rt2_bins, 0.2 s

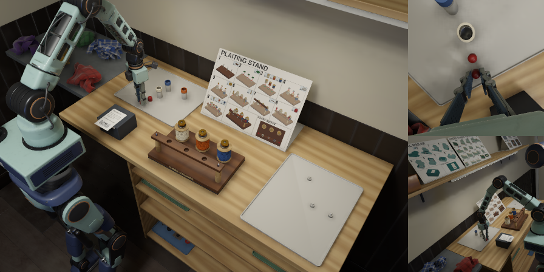R 522 53 31, 0 0 -100, -29 -96 0, 21. Base. Camera -352 -980 1103, 56 43 -71, 60 -80 -1

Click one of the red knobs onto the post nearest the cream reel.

0 128 128 128 128 128 128 233 128 128 128
